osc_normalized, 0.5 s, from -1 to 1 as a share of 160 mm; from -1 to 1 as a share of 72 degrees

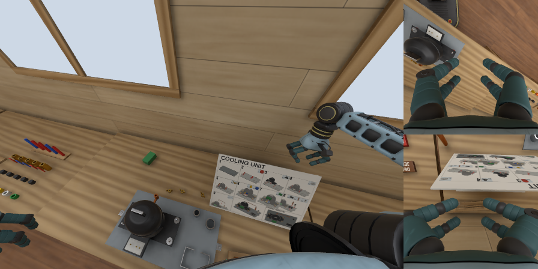R 308 -504 295, -18 12 -98, 51 86 2, 35, tips 19 -26 110, 19 26 110, -19 26 110, -19 -26 110. L 308 412 352, -2 -2 -100, 0 100 -2, 40, tips 18 28 131, 19 -28 131, -19 -28 131, -19 28 131. Base. Camera 129 -23 772, 67 -20 -72, -28 -96 0

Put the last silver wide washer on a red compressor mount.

[0.057, -0.415, -0.691, -0.004, -0.018, 0.055, 0.37, 0.000, 0.000, 0.000, 0.000, 0.000, 0.000, 0.000, 0.000, 0.000, 0.000, 0.000, 0.000, 0.001, -0.004, 0.001, 0.000, 0.000, 0.000, 0.28, 0.000, 0.000, 0.000, 0.000, 0.000, 0.000, 0.000, 0.000, 0.000, 0.000, 0.000, 0.000, 0.000, 0.000, 0.000]
